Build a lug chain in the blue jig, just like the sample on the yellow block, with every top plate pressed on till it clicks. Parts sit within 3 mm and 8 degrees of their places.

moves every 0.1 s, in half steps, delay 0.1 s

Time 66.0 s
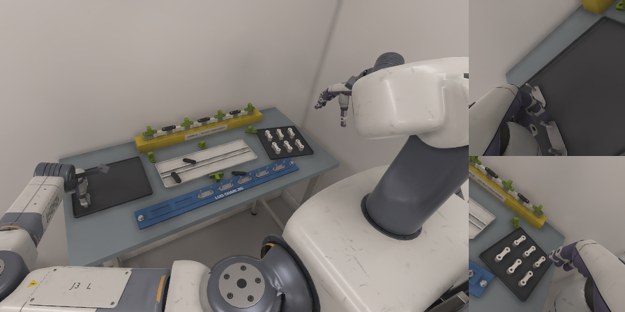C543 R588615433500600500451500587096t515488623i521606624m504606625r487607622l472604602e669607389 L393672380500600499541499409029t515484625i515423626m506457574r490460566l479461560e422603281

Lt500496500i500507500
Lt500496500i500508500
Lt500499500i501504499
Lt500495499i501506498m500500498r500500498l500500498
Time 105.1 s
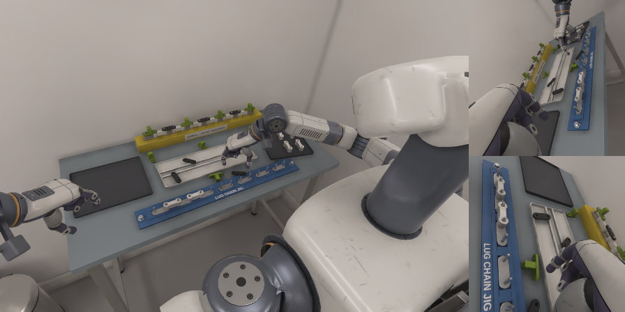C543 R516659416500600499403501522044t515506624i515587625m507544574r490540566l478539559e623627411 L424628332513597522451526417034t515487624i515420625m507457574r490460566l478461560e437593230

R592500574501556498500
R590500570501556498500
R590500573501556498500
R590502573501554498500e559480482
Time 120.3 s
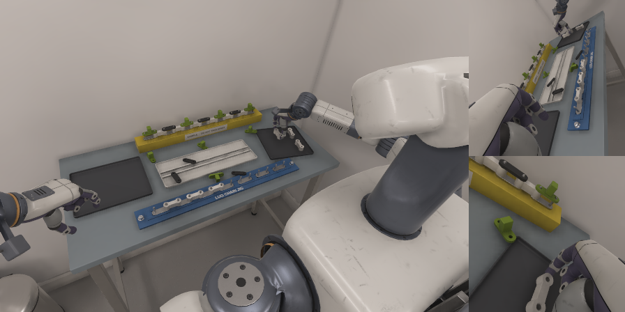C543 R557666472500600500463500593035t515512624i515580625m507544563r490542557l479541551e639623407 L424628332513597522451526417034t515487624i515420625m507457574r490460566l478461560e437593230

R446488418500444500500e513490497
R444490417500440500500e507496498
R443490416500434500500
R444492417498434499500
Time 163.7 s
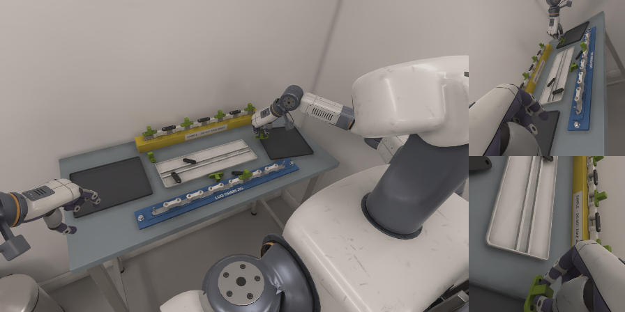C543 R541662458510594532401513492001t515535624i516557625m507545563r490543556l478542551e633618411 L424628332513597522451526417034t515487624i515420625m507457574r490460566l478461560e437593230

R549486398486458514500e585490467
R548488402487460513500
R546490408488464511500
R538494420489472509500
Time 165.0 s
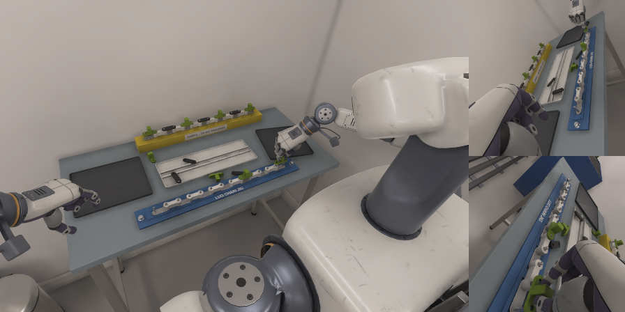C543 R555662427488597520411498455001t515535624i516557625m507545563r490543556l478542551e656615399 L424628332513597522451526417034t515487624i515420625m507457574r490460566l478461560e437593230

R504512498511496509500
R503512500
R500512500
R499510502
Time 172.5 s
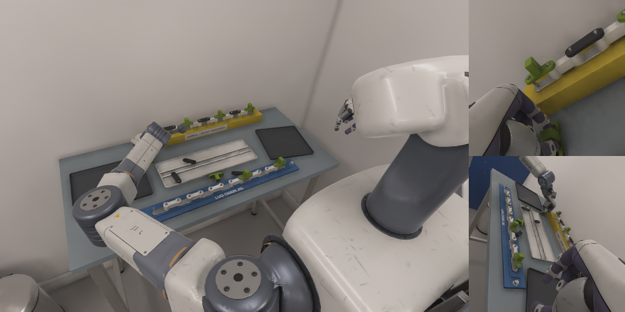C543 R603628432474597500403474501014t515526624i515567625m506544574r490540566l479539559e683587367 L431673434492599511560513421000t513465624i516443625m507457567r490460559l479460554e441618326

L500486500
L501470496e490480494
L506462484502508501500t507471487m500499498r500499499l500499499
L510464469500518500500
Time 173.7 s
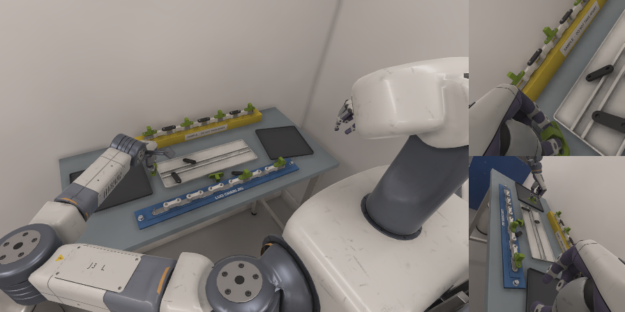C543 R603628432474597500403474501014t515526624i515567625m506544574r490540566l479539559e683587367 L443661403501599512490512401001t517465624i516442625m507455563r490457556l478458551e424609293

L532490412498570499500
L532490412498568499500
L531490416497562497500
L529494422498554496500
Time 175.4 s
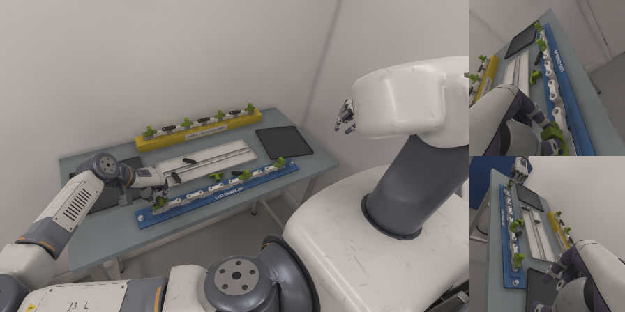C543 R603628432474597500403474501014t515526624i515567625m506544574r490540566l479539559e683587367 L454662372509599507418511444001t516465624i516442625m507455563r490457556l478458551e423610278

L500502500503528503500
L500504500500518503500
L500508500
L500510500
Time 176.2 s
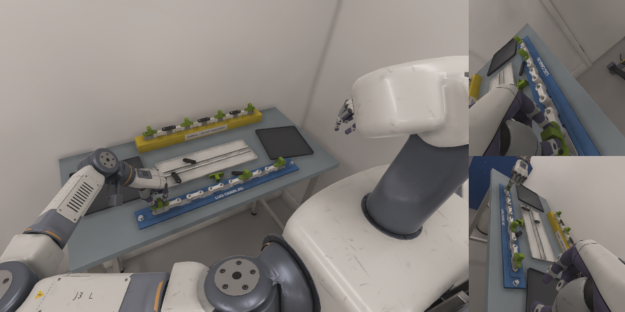C543 R603629432474597500403474501014t515526624i515567625m506544574r490540566l479539559e683587367 L453664372508599507410510458001t516465624i516442625m507455563r490457556l478458551e424612281

Lt501472488
hold
hold
L500510500
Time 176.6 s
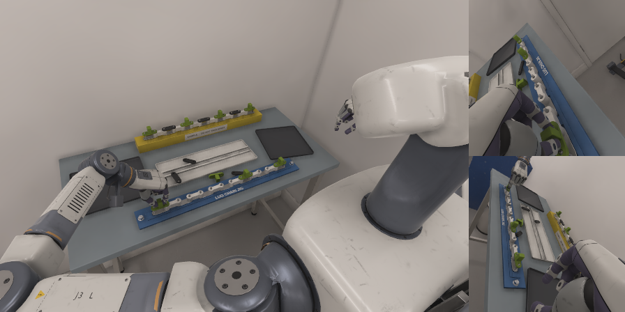C543 R603629432474597500403474501014t515526624i515567625m506544574r490540566l479539559e683587367 L453665372508599507410510458001t515465624i516442625m507455563r490457556l478458551e424612281

L500520500
L500526500
L500532500
L500532500
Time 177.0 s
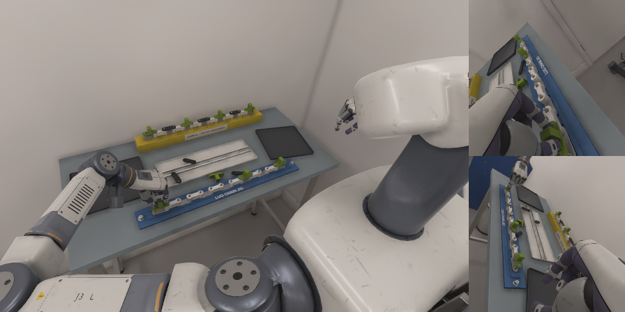C543 R604628432474597500403474501014t515526624i515567625m506544574r490540566l479539559e683587367 L453665372508599508410510458001t515465624i516442625m507455563r490457556l478458551e424612281

L500530500
L500520500
L500510500
L500504500
L500500500
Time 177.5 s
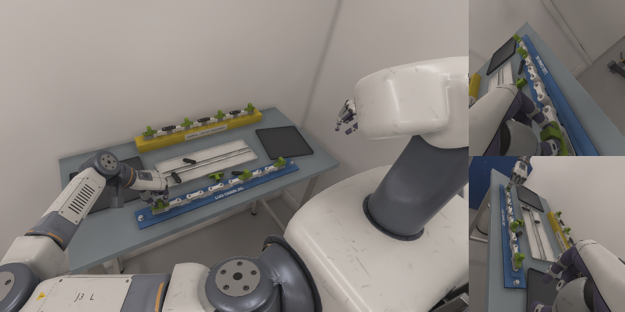C543 R603629432474597500403474501014t515526624i515567625m506544574r490540566l479539559e683587367 L453665372508599507410510458001t515465624i516442625m507455563r490457556l478458551e424612281

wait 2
Lt502479492i504522491
Lt500493498i501508498
Lt500501500i500499500
Lt500503500i499497500
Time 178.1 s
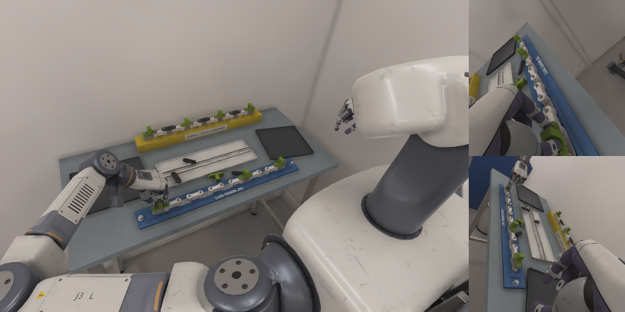C543 R603628432474597500403474501014t515526624i515567625m506544574r490540566l479539559e683587367 L454665372508599507410510458003t515466624i516441626m507455563r490457556l478458551e424612281

Lt500505500i499495500
Lt500509500i499491499m500502503r500502503l501502502
Lt500510500i500493499m500501504r500503504l501503504
Lt500510500m500500506r500502507l500501504
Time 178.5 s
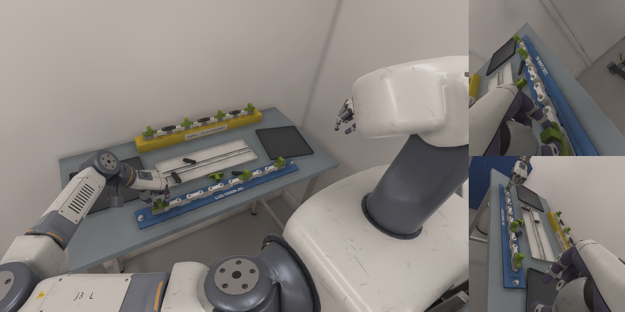C543 R603629432474597500403474501014t515526624i515567625m506544574r490540566l479539559e683587367 L454665372508599507410510458010t515470623i515433625m507456565r490459558l479460553e424612281

Lt500510501i500499500m500500504l500501503
Lm500502505r500501503
Lt500509502m500502504r500500502l500500502
L496502499t500509502m499500505r500500502l501500502
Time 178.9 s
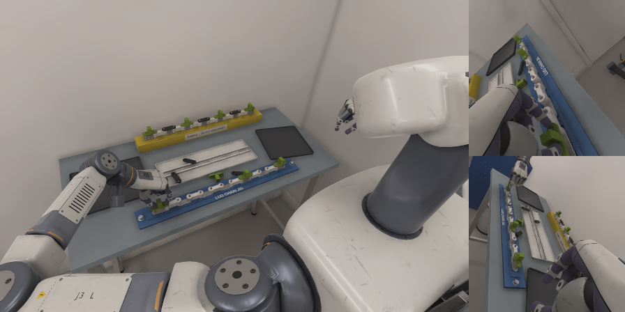C543 R604629432474597500403474501014t515526624i515567625m506544574r490540566l479539559e683587367 L454665372508599507410510458012t515472623i515432625m507458571r490460563l478461556e424612282

Lt500510502m499500502r500500502
L496500499m500499502r500500502l501500502
L496496499i500501500m500499501l500500502
L494482501t499510502
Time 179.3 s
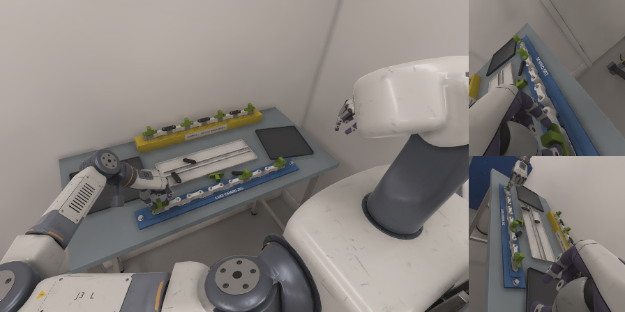C543 R604629432474597500403474501014t515526624i515567625m506544574r490540566l479539559e683587367 L454665372508599507410510458014t516473624i515432625m506457574r490460566l479461559e424612282

L495466503
L499458523t500497500
L504460539t500493499e499484538
L506476546t500493499e502492544
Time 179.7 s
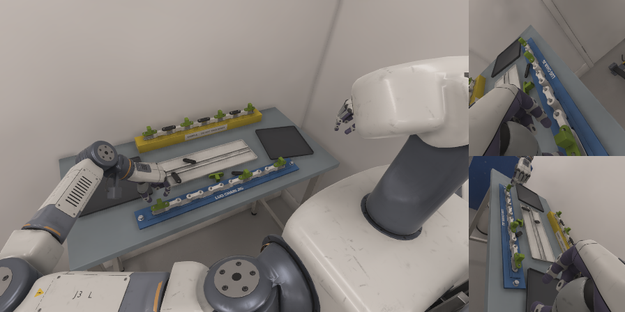C543 R603628432474597500403474501014t515526624i515567625m506544574r490540566l479539559e683587367 L454657376508599507410510458019t515478625i515432625m506456574r490460566l478461559e424610285

L504488539t500496499e504496539
L502498523e503502521
hold
hold
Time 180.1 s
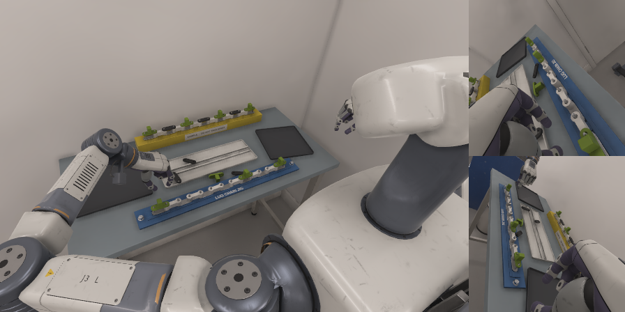C543 R603629432474597500403474501014t515526624i515567625m506544574r490540566l479539559e683587367 L454656381508599506410510458015t515474624i515432625m506456574r490460566l478461559e424610291

hold
hold
Lt500501501i500498501
Lt500509502i499489502
Lt500522502i499476502
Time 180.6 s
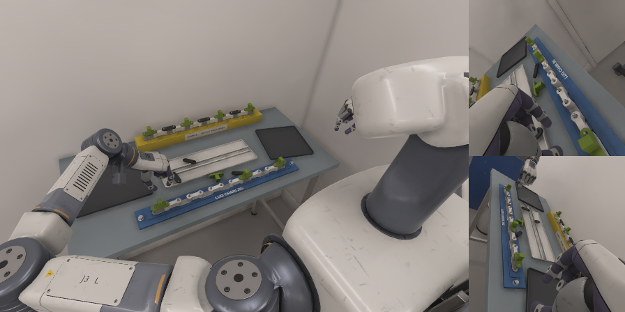C543 R603629432474597500403474501014t515526624i515567625m506544574r490540566l479539559e683587367 L454656381508599507410510458019t515476625i515429626m506456574r490460566l478461559e424610290

Lt500532499i500471499
Lt500529497i501474496
Li501485496
Lt500508498
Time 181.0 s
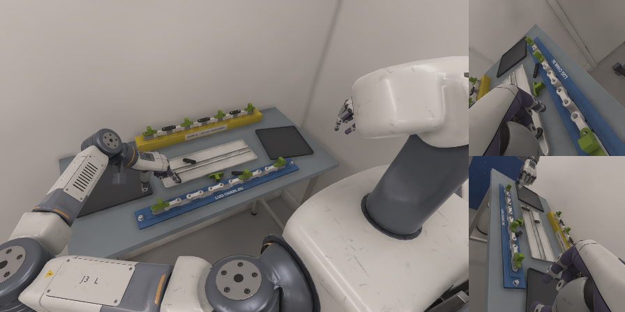C543 R603629432474597500403474501014t515526624i515567625m506544574r490540566l479539559e683587367 L454656381508599507410510458067t515509624i515399625m506456574r490460566l478461559e424610290

hold
hold
L502506517500498500500t500489501i500512501
L503512537499494502500
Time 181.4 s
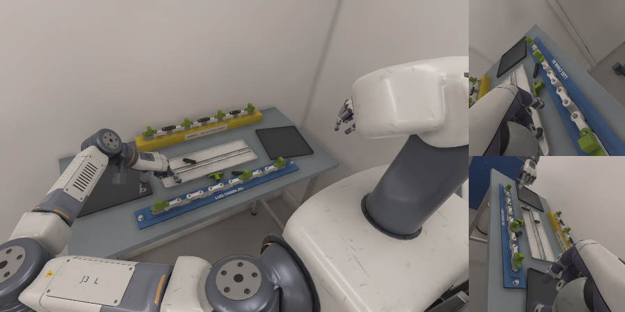C543 R603628432474597500403474501014t515526624i515567625m506544574r490540566l479539559e683587367 L454656382508599507410510458067t515510624i515399625m506456574r490460566l478461559e424610291

L504520558496488505500t500487500i500512499
L505524572495484506500t500491497i500510490
L506526580493482505500t500489490i500512483
L506528583493480505500t501487483i501510484
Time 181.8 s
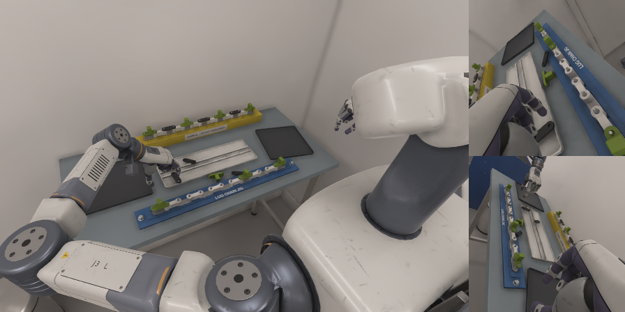C543 R603629432474597500403474501014t515526624i515567625m506544574r490540566l479539559e683587367 L455661396505600503415506448041t515493621i515418617m506456574r490460566l478461559e428612304

L505528572496482505500i501509491e524502565
L504528561499486504500t501489491i502510498
L504524539t501490497i501505500
L504524524500498503500t501493499i501505500
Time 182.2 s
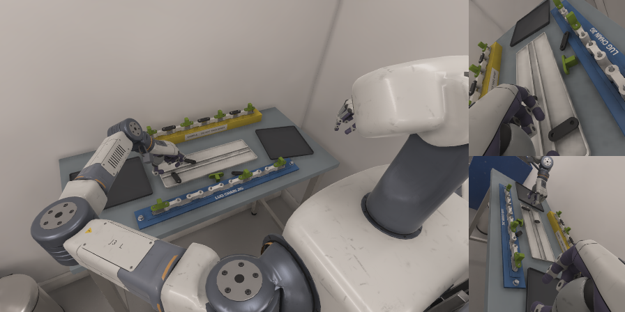C543 R603629432474597500403474501014t515526624i515567625m506544574r490540566l479539559e683587367 L456666408502600501420503440022t517479607i517429608m506456574r490460566l478461559e432613315

L499516510t500498499i500503498m500500499r500500499
Lt500501500i500502500m500501500r500499500
L500500500t499500500m500501500r500499500
Lt500499500i500502500m500500501r501500500
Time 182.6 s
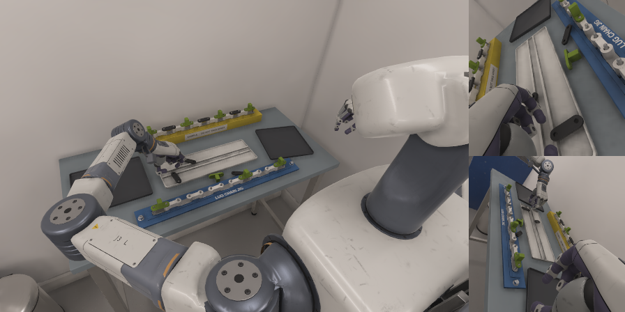C543 R603629432474597500403474501014t515526624i515567625m506544574r490540566l479539559e683587367 L456668410501600501420502440018t517477606i517431608m506457574r490459566l478461559e433614317

Lt500492498i501508497m500500498r500500498l501500498
L504504498499498502500t500497499i500503499m500499500r500501500l501500500
L512514495496498505500t500500501i499497501
L519522493495500506500i499495502r500500501l500500501
L521526491t500502501
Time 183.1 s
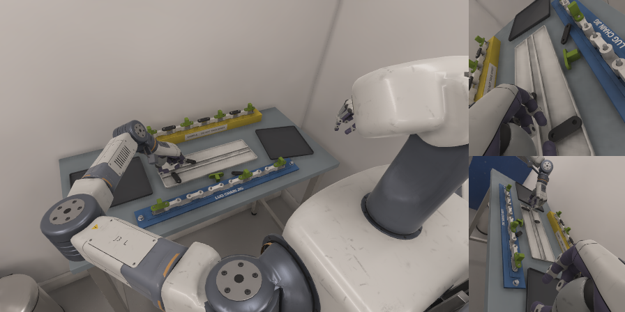C543 R603628432474597500403474501014t515526624i515567625m506544574r490540566l479539559e683587367 L457670409499600500420499440014t517474606i517433607m506456574r490460566l479461559e433614317

L516526493
L507526495
L501522498
L500516500
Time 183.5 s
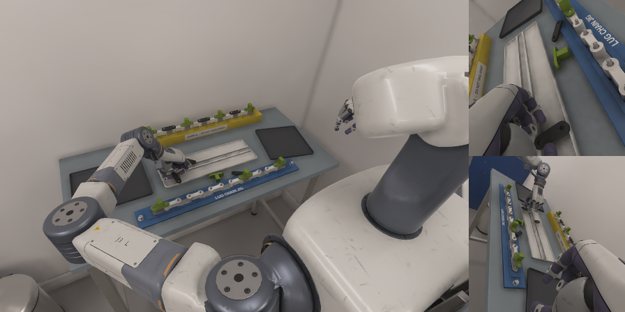C543 R603628432474597500403474501014t515526624i515567625m506544574r490540566l479539559e683587367 L460675408498600499420498440016t517475607i517432608m506456574r490460566l479461559e434617316

L500510500
hold
hold
hold
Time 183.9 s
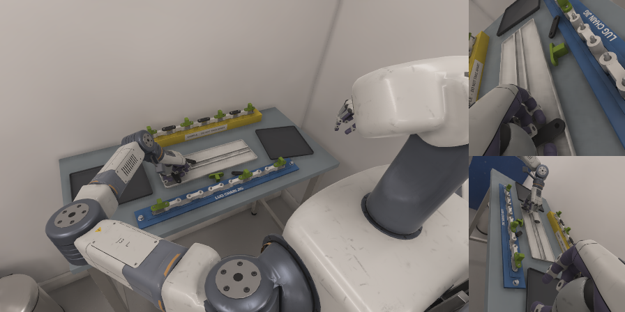C543 R603628432474597500403474501014t515526624i515567625m506544574r490540566l479539559e683587367 L460677408498600499420498440016t517475607i517432608m506456574r490460566l479461559e434617316

Lt501495500i501505500
hold
Li501505500
Lt500498500i500505500
Lt500499500i500505500
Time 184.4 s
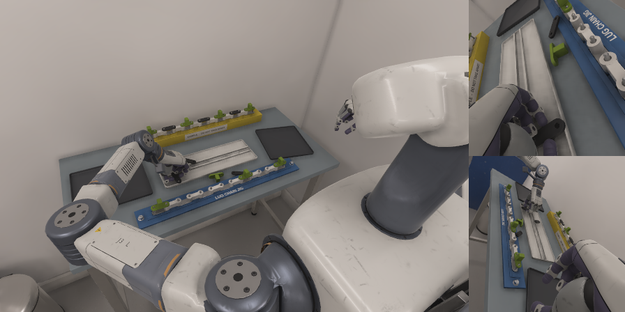C543 R603629432474597500403474501014t515526624i515567625m506544574r490540566l479539559e683587367 L460677408498600499420498440008t518470607i518437608m506456574r490460566l479461559e434617316

Lt500503500i501505500
Lt500501499i500501499
Lt500497498i500502498m500500499r500500499l500500499
Lt500493497i500503497m500500497r500500497l500500497
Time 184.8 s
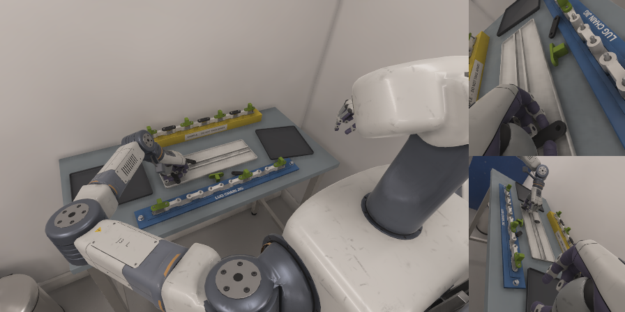C543 R603629432474597500403474501014t515526624i515567625m506544574r490540566l479539559e683587367 L460677408498600499420498440008t517471606i518440608m506456574r490460566l479461559e434617316

Li501504498
Lt501495499i501506498m500500497r500500497
Li501507498m500500497r500500497l501499498
Lm500500497l501499498
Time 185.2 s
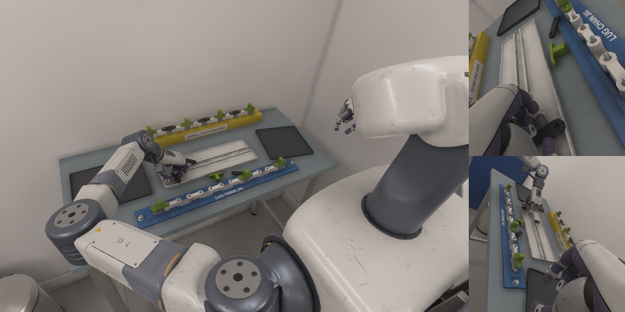C543 R603629432474597500403474501014t515526624i515567625m506544574r490540566l479539559e683587367 L460677408498600499420498440005t518468606i518440608m506456570r490460562l479460556e434617316

Lt500495498m500500497r500500497l501499498
Lm500500497r500500497l500500498
L500498500
L501488496m500500497r500499497l500500498
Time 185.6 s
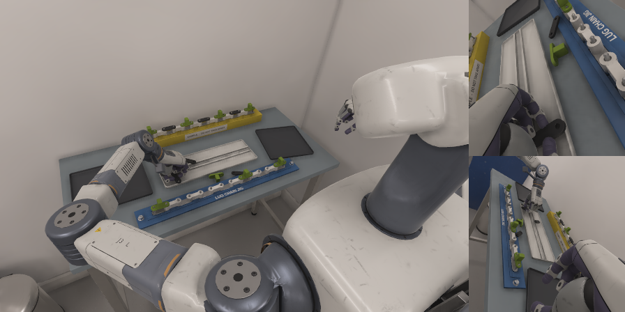C543 R603629432474597500403474501014t515526624i515567625m506544574r490540566l479539559e683587367 L460677408498600499420498440005t518468607i518440608m506456566r490460559l479460553e434617316

L502476491500498500500
L506474487500492500500e486480483
L508478481500484500500m500499498r499499499l500499499
L508484478498472499500
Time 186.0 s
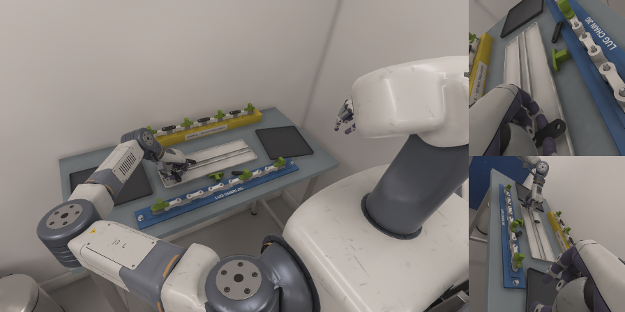C543 R603629432474597500403474501014t515526624i515567625m506544574r490540566l479539559e683587367 L461672405498600499424498435005t518468607i518440608m506456564r490459557l479459552e431614312

L509486476500460497500
L512488473500450497500r500498499l500499499
L513488469498442496500
L513488466498436496500
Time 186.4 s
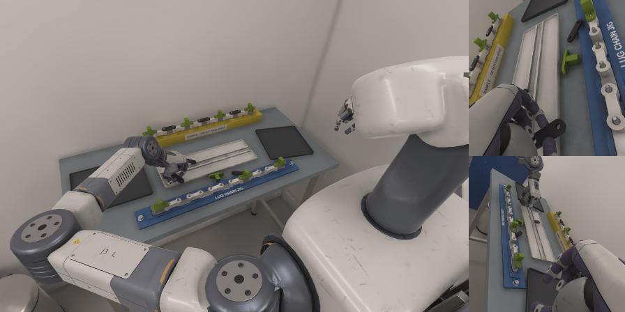C543 R603628432474597500403474501014t515526624i515567625m506544574r490540566l479539559e683587367 L463670400501600498449498414005t518468607i518440608m506455563r490457556l478458551e427611303

L513488466497432497500
L514490468497430497500
L514490468497430497500e494494479
L515492466498430496500e497500487
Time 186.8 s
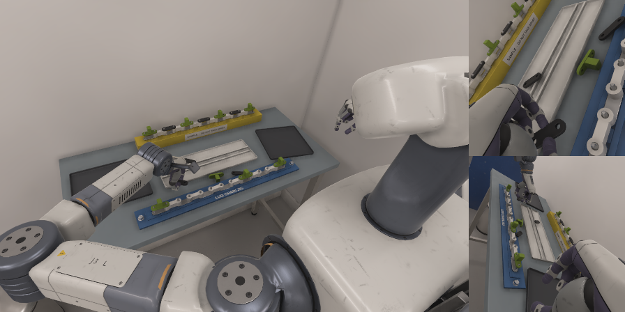C543 R603629432474597500403474501014t515526624i515567625m506544574r490540566l479539559e683587367 L466668392504600497495497400005t518468607i518440608m506455563r490457556l478458551e425608296

L514492468500432497500e501506498
L513494469498438499500e502510504
L512496471498446499500e504508511
L511498475498456499500
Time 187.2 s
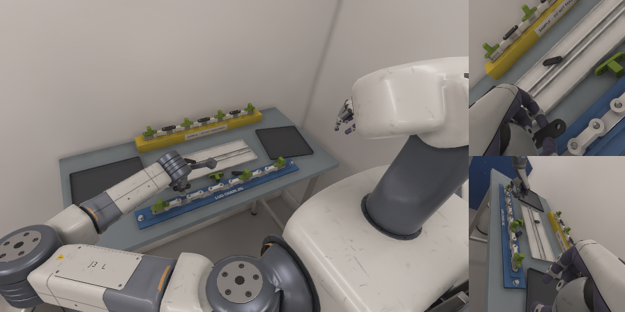C543 R603628432474597500403474501014t515526624i515567625m506544574r490540566l479539559e683587367 L469666386506600499538497407005t518468607i518440608m506455563r490457556l478458551e425610296

L509502476498468499500
L508510481498482499500
L507516485
L504512493497498500500
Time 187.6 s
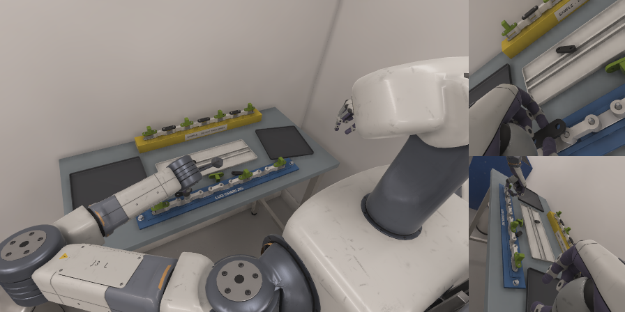C543 R603628432474597500403474501014t515526624i515567625m506544574r490540566l479539559e683587367 L470668382507600500551496414005t518468607i518440608m506455563r490457556l478458551e426611297

L503506497
hold
hold
hold
L498506499500504497500
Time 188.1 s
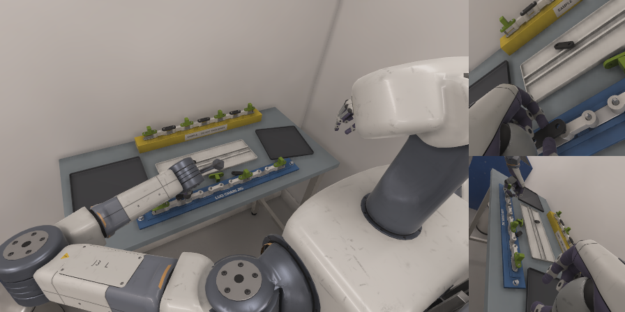C543 R603629432474597500403474501014t515526624i515567625m506544574r490540566l479539559e683587367 L471669382507600499552495415005t518468607i518440608m506455563r490457556l478458551e426612297

L497514500501508496500
L497516500501506496500
L497512500
L500508500
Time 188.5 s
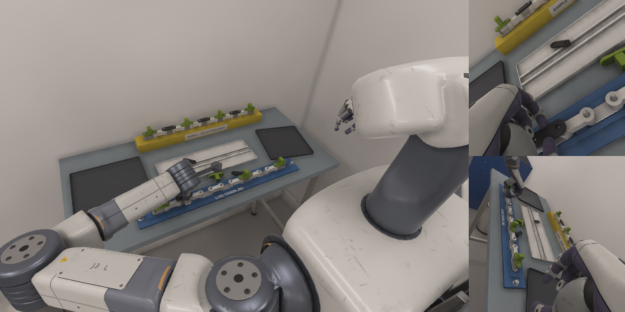C543 R603628432474597500403474501014t515526624i515567625m506544574r490540566l479539559e683587367 L470671381509600499548494413005t518468607i518440608m506455563r490457556l478458551e425613295

L500508500
hold
hold
hold
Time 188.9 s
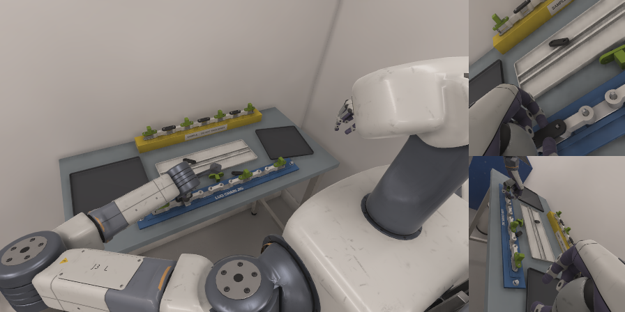C543 R603629432474597500403474501014t515526624i515567625m506544574r490540566l479539559e683587367 L470672382509600499548494413006t518468607i518440608m506455563r490457556l478458551e426613295

Lt500498498i501504498
Lt500501500i500501500
Lt500502500i500498500
Lt500505500i500496500
Lt500504500
hold
Lt499500500i499497500m500501505r500501502l500501501
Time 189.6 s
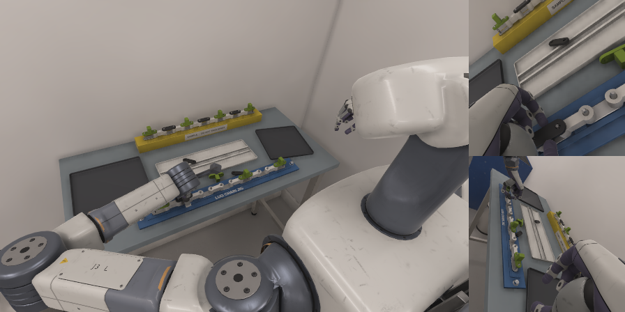C543 R603629432474597500403474501014t515526624i515567625m506544574r490540566l479539559e683587367 L470672381509600499548494413012t518473607i518436608m506455563r490457556l478458551e426613295

L500500500m500502507r500502506l501502505
L500498500m500502508r500502504l500502504
L500494500t500499500i500500499m500500506r500502507l501502506
L500488497501500506500m500500504
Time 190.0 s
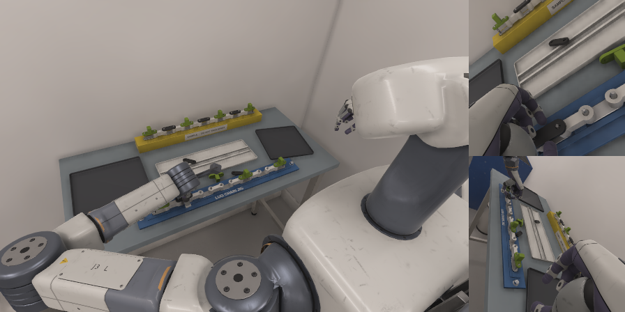C543 R603629432474597500403474501014t515526624i515567625m506544574r490540566l479539559e683587367 L470672381509600499548494413012t517472607i517434608m506457570r490459560l478460555e426613295

L501486496501502514500r500501505l501501504
L501488496502502517500m500500502r500500502
hold
hold
